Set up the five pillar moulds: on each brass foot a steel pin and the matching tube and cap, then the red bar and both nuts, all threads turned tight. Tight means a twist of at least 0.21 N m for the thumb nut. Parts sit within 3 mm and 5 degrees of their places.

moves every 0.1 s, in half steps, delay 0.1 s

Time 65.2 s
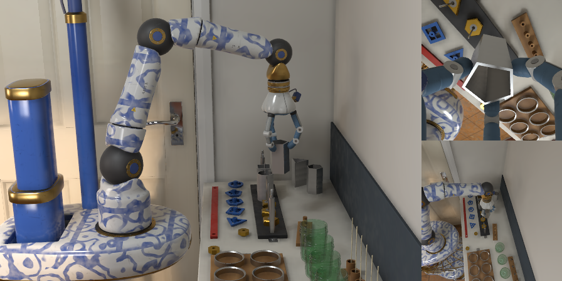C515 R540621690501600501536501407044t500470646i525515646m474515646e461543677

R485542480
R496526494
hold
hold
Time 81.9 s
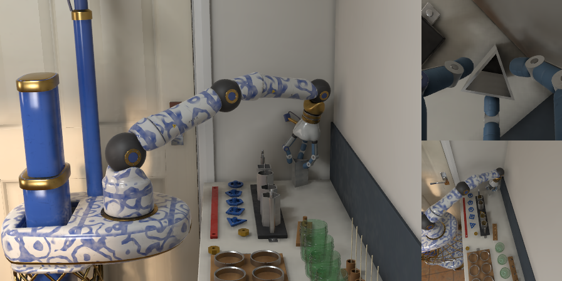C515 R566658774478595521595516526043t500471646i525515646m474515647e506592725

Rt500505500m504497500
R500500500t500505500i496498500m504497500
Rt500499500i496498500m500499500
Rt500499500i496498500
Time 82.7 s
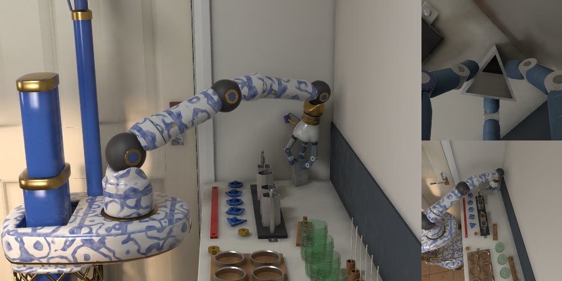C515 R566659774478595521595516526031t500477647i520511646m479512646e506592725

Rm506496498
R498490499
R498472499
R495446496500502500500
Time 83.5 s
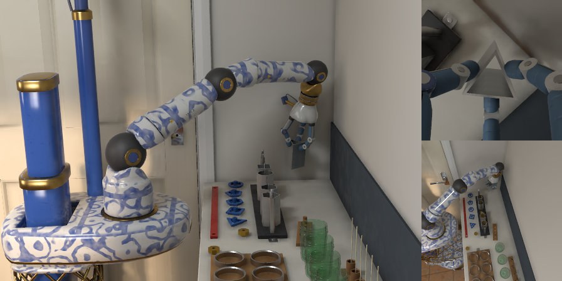C515 R562640771479595522596516523030t500477647i520512646m480511646e503583723

R439412431499508502500
R454434427499506502500i492496497
R490462434499506502500
R516494455
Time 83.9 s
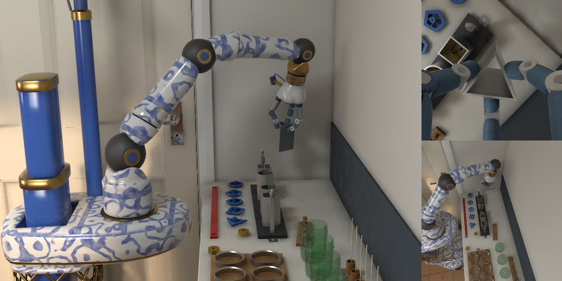C515 R552622757481595524597515517030t500477646i519512646m480511646e489561714

R522520479499502502500e516514503
R515526496
hold
R502502501
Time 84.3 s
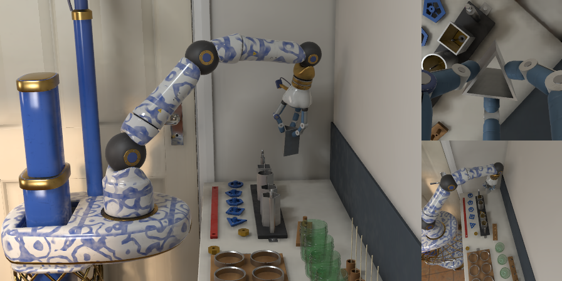C515 R556626753480595524597516516030t500477646i519512646m480512646e491562712

hold
hold
B499497500
B494489500
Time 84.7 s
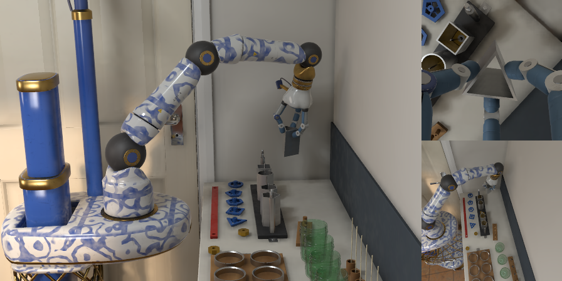C515 R556626753480595523597516516030t500477646i519512646m480512646e491562713

B489478500
B484468500
B481463500
R499498497m509497497 B481462500
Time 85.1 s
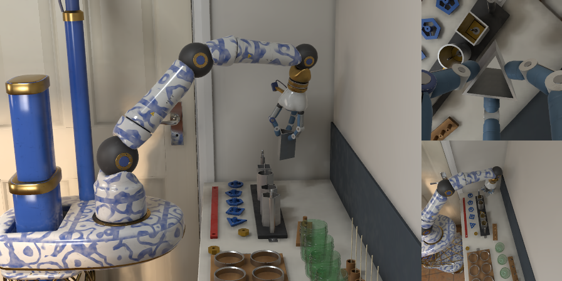C515 R551626742480595523597516516030t500477646i519512646m480512646e487562704

B483465500
B486472500
B491483500
hold
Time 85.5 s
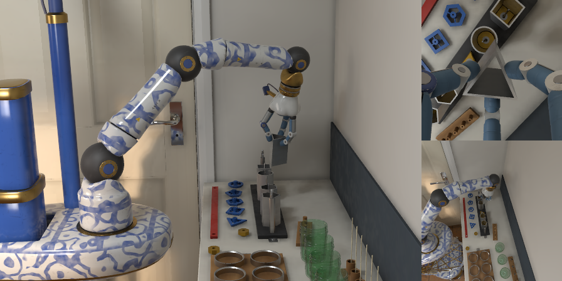C515 R543626727480595524597516516030t500478646i520512646m480512647e479562688

hold
hold
hold
R490490489
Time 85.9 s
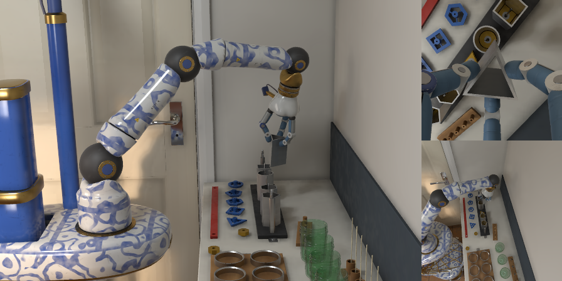C515 R543626727480595524597516516030t500478646i520512646m480512647e478562687

R481484478500502500500
R469488462499504497500
R461502454499504497500
R470516464498504499500
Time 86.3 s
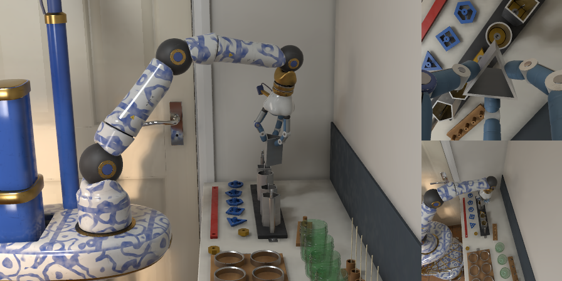C515 R538624721482595524598515514030t500478646i520512646m480512647e473557684

R485526480
R495520491
Rt501505498i492497497
hold
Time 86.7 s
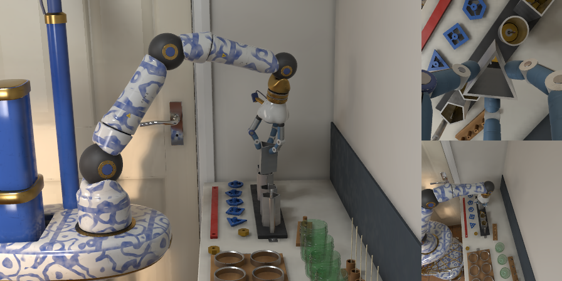C515 R535628717482596523598515512030t500478646i520512646m480512647e469553682

hold
R500504500489500495500
R499514502481502489500
R498532504486502492500
R500550500
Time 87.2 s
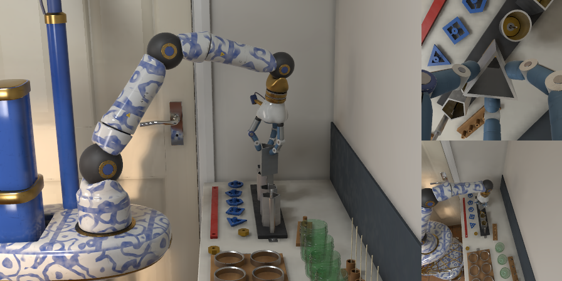C515 R535630717486598516599512511030t500478646i519512646m480512647e467553684

R501558498
R500558500
R500558500
R500552500
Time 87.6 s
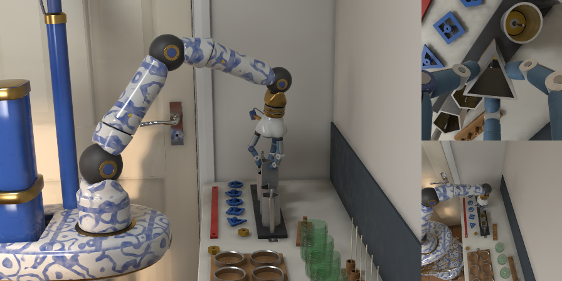C515 R535642717487598514599511510030t500478646i520512646m480512647e469555685

R500532500
hold
hold
hold
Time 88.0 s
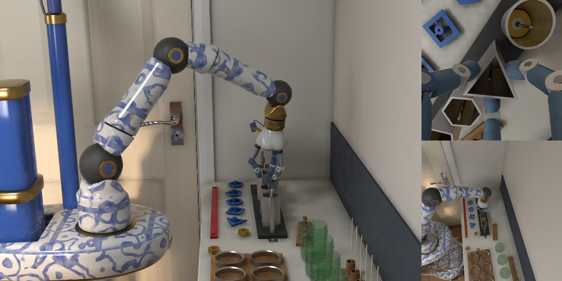C515 R535650717487598514599511510030t500478646i520512646m480512647e471556686

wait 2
R498510499500498500500
R498520499
R499524497
R499522497501500498500
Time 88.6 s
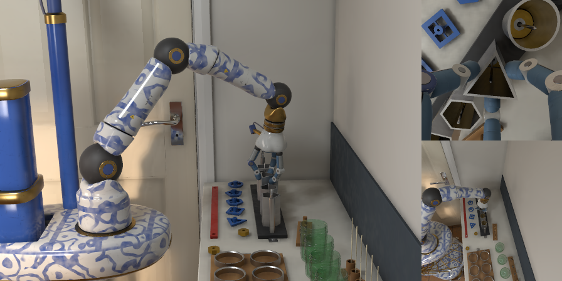C515 R535652717487598514599511511030t500478646i520512646m480512647e472557687

R500512500
hold
hold
hold
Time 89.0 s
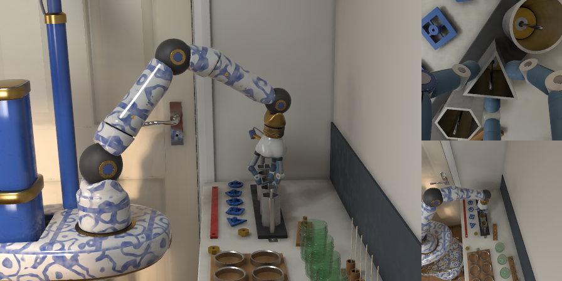C515 R535655717488598515599510511030t500478646i520512646m480512647e473557687

Rt500502499i496499498m505498498
Rt500501500i499500500m501500500
Rt500499500i501500500m499500500
Rt500498500i501501500m498501500
Rt500497500i502501500m498501500
Rt500497500i502501500m498502500
Rt500495500i504502500m496502500
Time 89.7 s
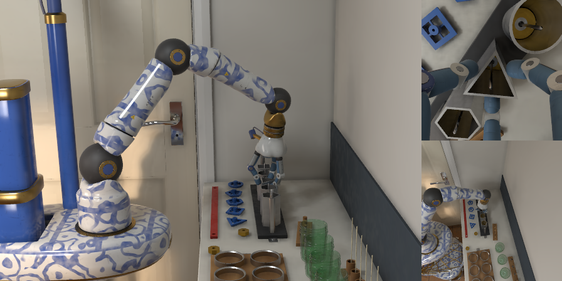C515 R535655717488598515599510511034t500475646i521513646m478513647e473557687

hold
Rt500497500i503501500m497501500
hold
Rt500499500
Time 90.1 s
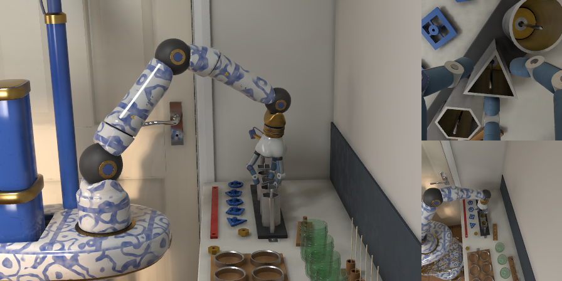C515 R535655717488598515599510511044t500470647i526515647m474515647e472557687

Ri501500500
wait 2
R500488500
R500476500
R498464499
R496458498t500503500i498499500m503498500
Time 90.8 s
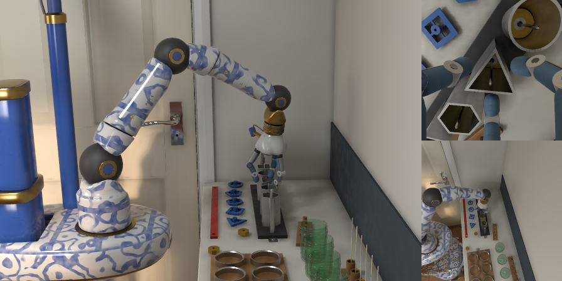C515 R535652717488598515599510511045t500470647i526515647m474515647e472557686

R479454497498504499500t500508500i493496500m508495500
R456456495494510499500t500504500i497498500m502498499
R433478492490514498500t500507497i490494496m510494495
R423508491487516494500t500502500i498499500m503498500
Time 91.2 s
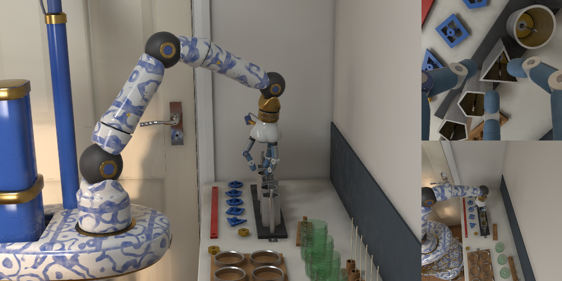C515 R530643716490599513599510507034t500475647i522513647m479512647e465551684

R428536494487518494500t500503501i497498501m502499501
R441556495487520494500i499500502m501500502
R459568494487518494500t500501500i498499500m502499500
R475570497490516493500t500511495i486492493m514492493
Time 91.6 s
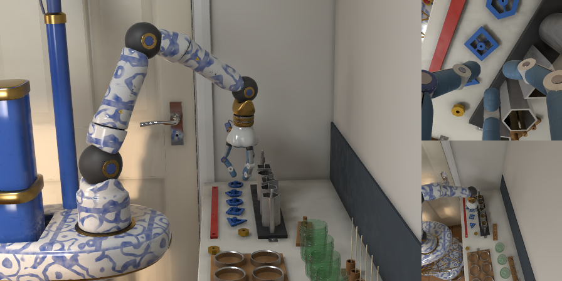C515 R515650714496600505600505493026t500479647i519511647m482510646e453546683

R487562499494512495500t500502500i499499500m501499500
R494548499496506498500t500504499i495497498m504498498e510514526
R498538499498504499500t500496502i505503503m494503503
R500528500
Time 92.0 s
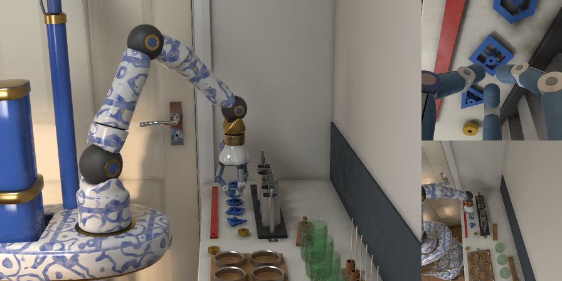C515 R511663714499600499599501484014t500483645i513507645m488507644e455548689

R500514500
Rt500499501i502501501m498501501
R500500500
hold
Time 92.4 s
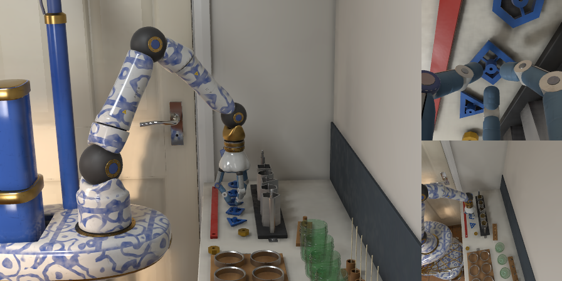C515 R511667714499600499598500483021t500481647i516509647m484509646e456550691

hold
R498504499
R498510499
R498520499
R500528500t500503500i497499500m502499500
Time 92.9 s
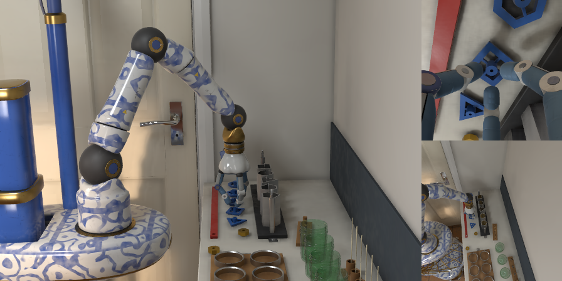C515 R511669713499600499598500483021t500481647i516509647m484509646e457550691

R500520500t500505500i496498500m504498500
R500508500t500505500i495497500
Rt500505500i495497500m504498500
Rt500505500i496497500m504498500
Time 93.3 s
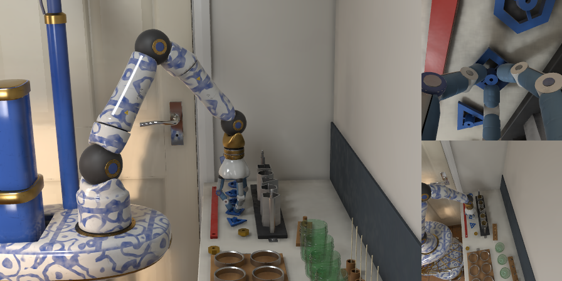C515 R511673713499600499598500483013t500486647i512507647m487507646e459552692

Rt500501500m501500500
R500500500t500503498i496497497m504497497
Rt500506496i491495495m508495495
Ri492496495
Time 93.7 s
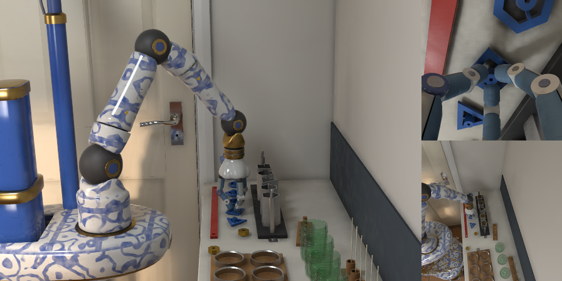C515 R511673714499600499598500483010t500487647i510506647m488507646e459551692

hold
hold
R500480500
R500456500500498500500
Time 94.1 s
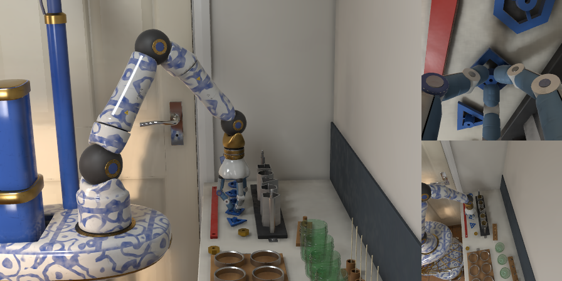C515 R511672714499600499598500483009t500488646i510506646m488507646e459552692

R500430504500494500500
R506410511500490500500
R517394525500484500500t500506497i492496496m509495495
R529390542499480502500t500507497i491495495m510495495
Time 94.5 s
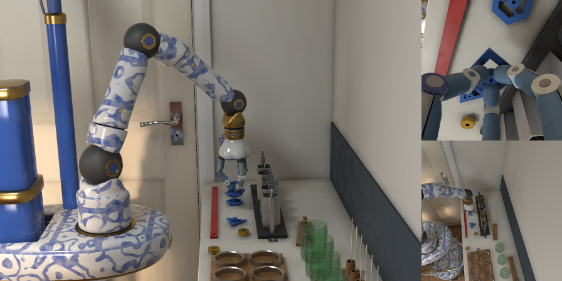C515 R512655716500600499599500489009t500488646i510506646m488507646e453547687

R546404564499478502500t500508496i490495494m511494494
R556426585497478501500
R567454598500478500500
R569482604500478500500
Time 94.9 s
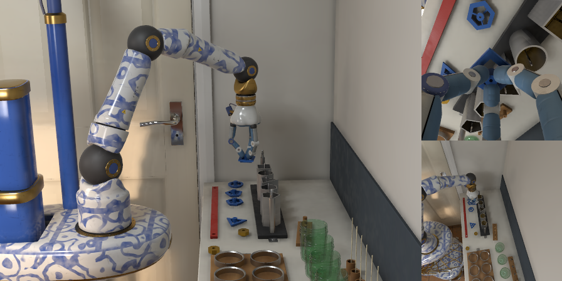C515 R522636731500600498600500505008t500488646i509505646m488507646e455549690

R564514592500482500500
R549540572502486501500
R529548542503492499500
R511546518501496498500
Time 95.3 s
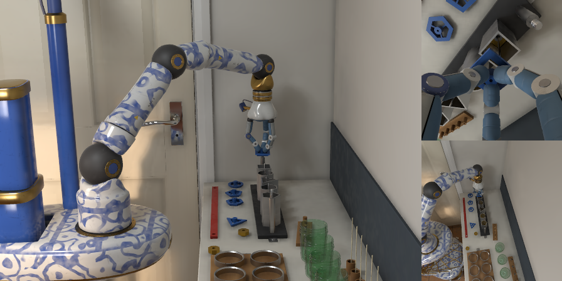C515 R535640749499600498598502517008t500488646i509505646m488507646e469563703

R502528505
hold
R500502500
hold
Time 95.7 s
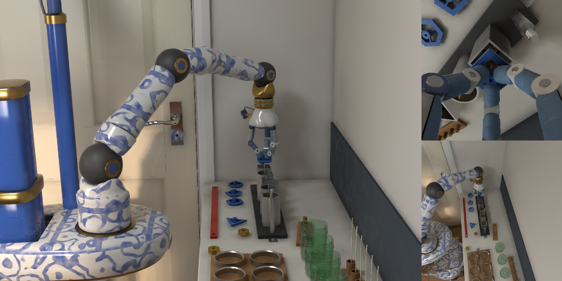C515 R535644750499600498598501518008t500488646i509505646m488507646e471566705

R500502500
R500504500501498498500
R500508500
R500510500501498498500
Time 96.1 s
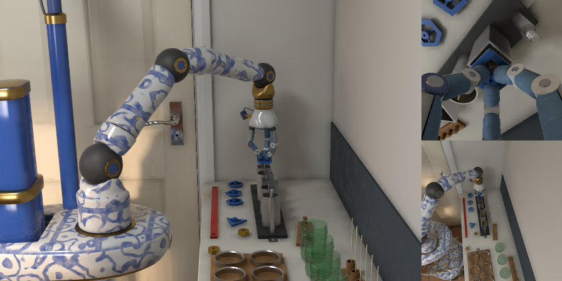C515 R535645750500600499598500519008t500488646i509505646m488507646e470566705

R500512500499496497500
R497510501499498497500
R497510501
R498510499
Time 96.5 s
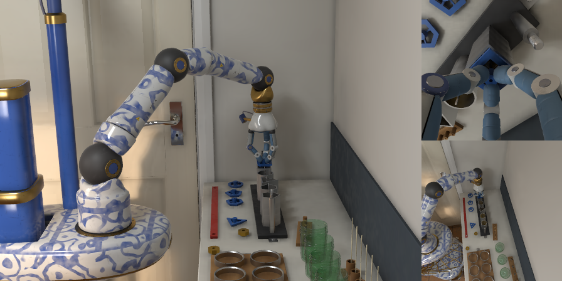C515 R535648751502600498598499521008t500488646i509505646m488507646e470566705

R498510499i491496495m511493493
R500510500
hold
hold
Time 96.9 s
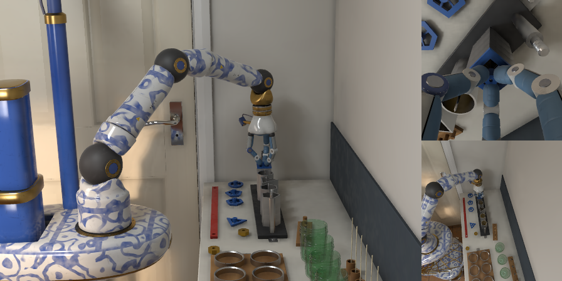C515 R535650750502600498598499521008t500488646i510506646m488506646e470566706

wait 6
Rt500505498i493497497m507496497
Rt500501499i498499499m502499499
Rt500499500i501500500m499500500
Rt500499500i501501500m499501500
Rt500498500i502501500m499501500
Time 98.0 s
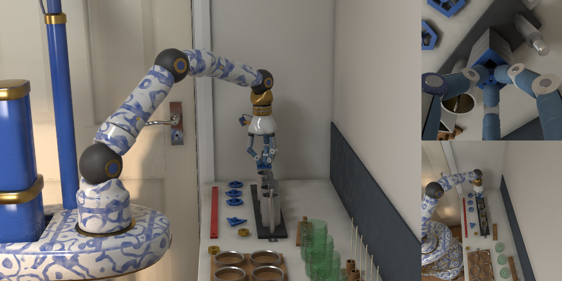C515 R535650750502600498598499521010t500487646i510506646m487507646e470566706

Rt500497500i502502500m498501500
Rt500493500i506504500m495503500
Rt500492500
Rt500493500i505503500m498502500
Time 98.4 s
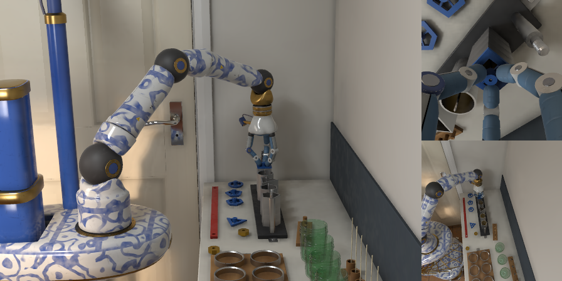C515 R535650750502600498598499520016t500484646i513508646m485508646e470566706

Rt500495501i504502501
R500494500t500499501i501500500
R500476500500498500500t500505498i493496497m507496497
R493456506500492500500t500513495i484491492m515491492
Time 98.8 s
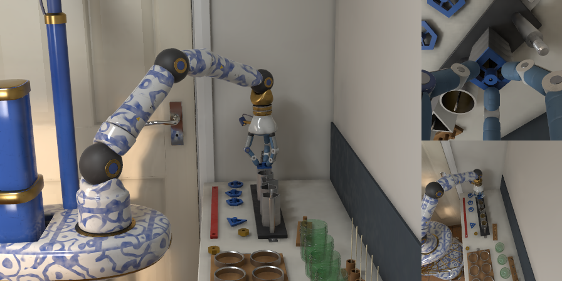C515 R535650750502600498598499521026t500477646i518510646m483510646e470566705

R476442524500476500500t500499501i501501501m499501501
R456446548499458502500t500497502i503502502m497501502
R434480573498438504500t500496503i508505505m492504505
R424520586499426502500i504502502m496502502
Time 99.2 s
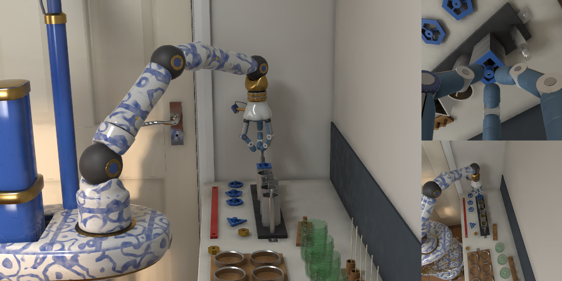C515 R530639756502600499592499538016t500481646i512507645m487507645e467564705

R430562578501420503500
R448590558500424504500
R471600535501436503500
R484594517502452501500
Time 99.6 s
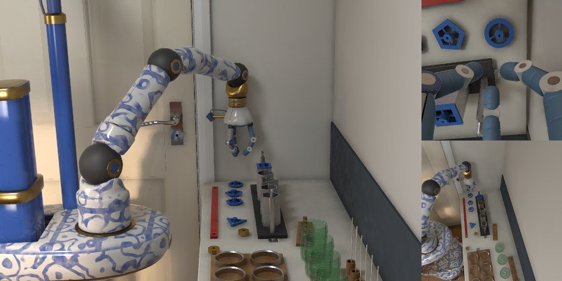C515 R515650772500600498556501583022t500481647i516509647m484509647e465568712

R493572506502472501500
R499548502502488501500
R501522498
R501504498500500500500
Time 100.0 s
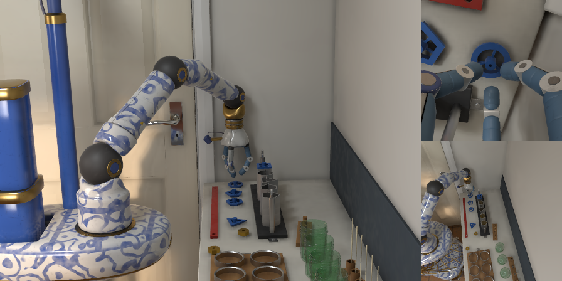C515 R513667775500600499534501594022t500481647i516509647m483509647e468573715

hold
R500500500
R501502498
R499510497
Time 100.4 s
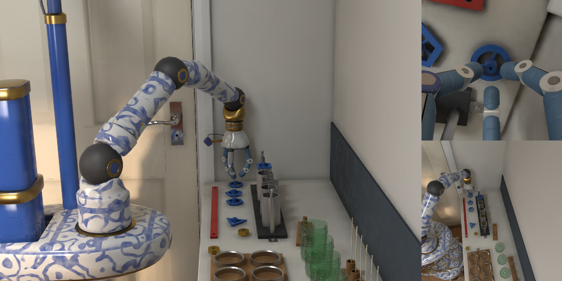C515 R513668775500600499534501594022t500481647i516509647m483509647e468573715

R498520499
R500522500
R500520500t500504500i497498500m504498500
Rt500505500i496497500m505498500
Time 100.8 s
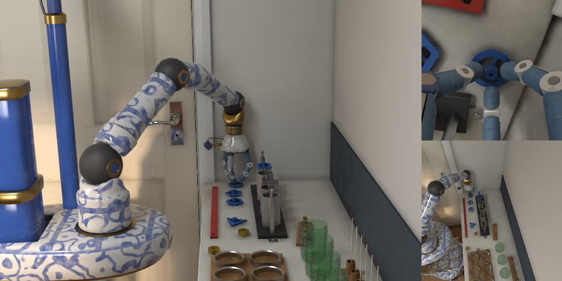C515 R513671774500600499534501594022t500481647i516509647m483509647e469574715

R500504500t500505500i495497500m505497500
Rt500505500i495497500m505497500
Rt500505500i495497500m505497500
Rt500502499i498499499m502499499
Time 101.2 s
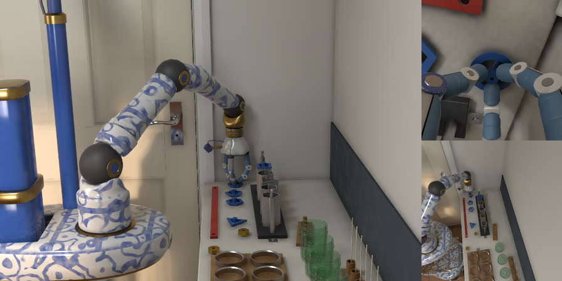C515 R513673774500600499534501594011t500486647i512507647m488507647e469575716

Rt500504497i493496496m506496496
Rt500508495i489494493m510494493
Rt500509495i488494493m512493493
Rm511494494
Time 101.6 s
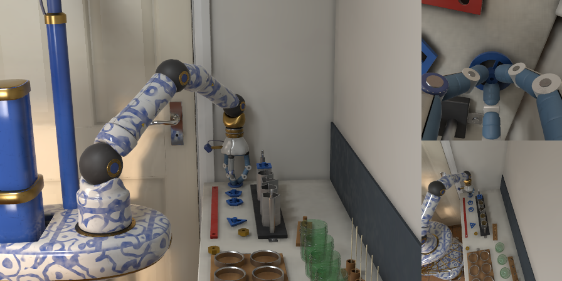C515 R513673774500600499534501594009t500488646i511506647m489506646e469575716

Rt500508496
R500494500
R501474498i489493494
R502450496
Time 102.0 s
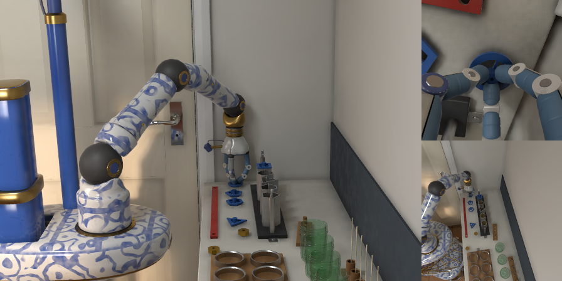C515 R513672774500600499534501594008t500488646i511506647m489506646e469575716

R503424493
R507404484
R517388466
R529392445499500502500
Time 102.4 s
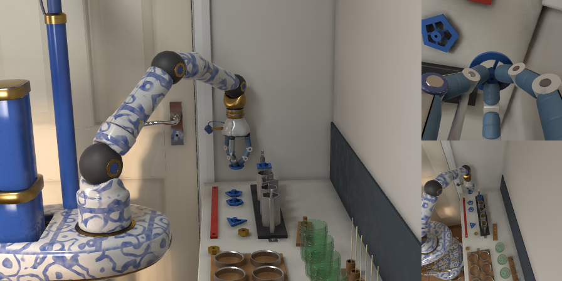C515 R514654772500600500534500594008t500488646i511506647m489506646e467568711

R543410420
R553436403
R561460389499500502500
R559488388
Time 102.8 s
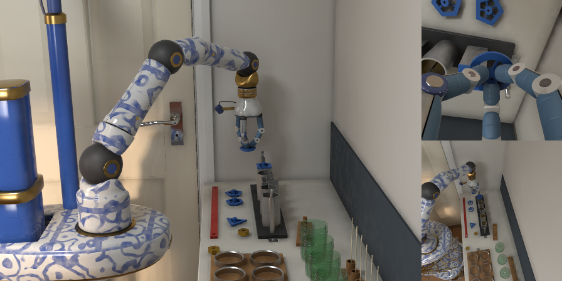C515 R524636753499600500534501594008t500488646i511506647m489506646e467560700

R552518405
R539538428
R523546460e512506497
R507540484
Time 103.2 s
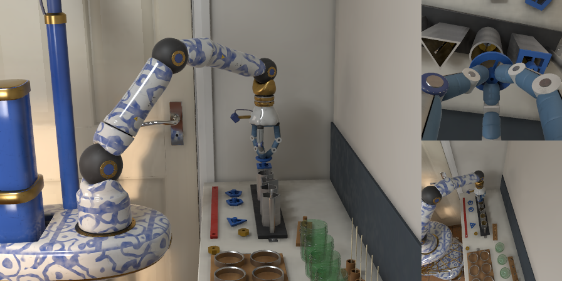C515 R535641734498600500534501594008t500488646i511506647m489506646e470557690

R500522496i489493493m511495494
hold
hold
R499498502499500502500
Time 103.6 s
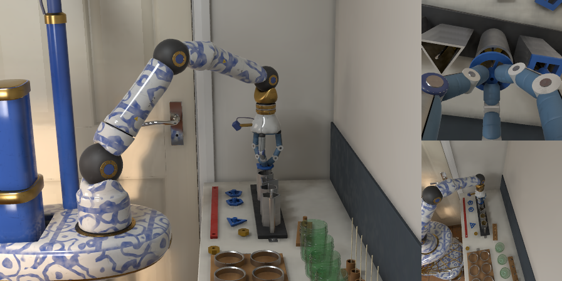C515 R535645733499600499534501594008t500488646i511506646m490506646e471558691

hold
hold
R500502500
R500506500
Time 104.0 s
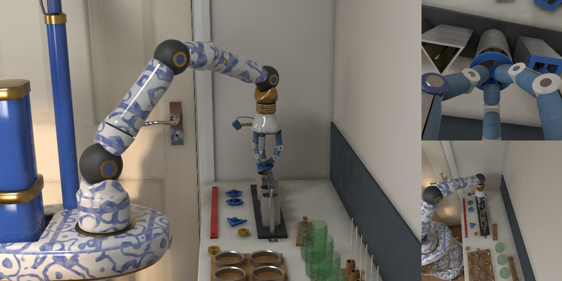C515 R535645733498600499534502594008t500488646i511506646m490506646e471558691

R500510500502500501500
R500510500
R500510500
R501512503
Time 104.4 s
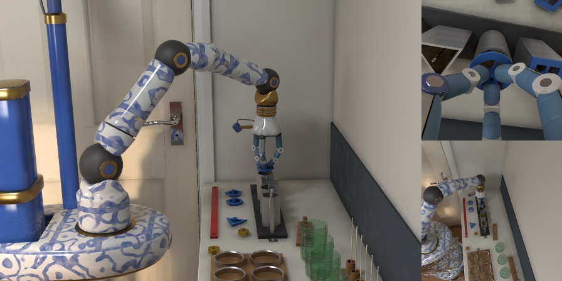C515 R535647733497600500534501594008t500488646i511506646m490506646e472559691

R501512503
R500510500
R498510499
hold
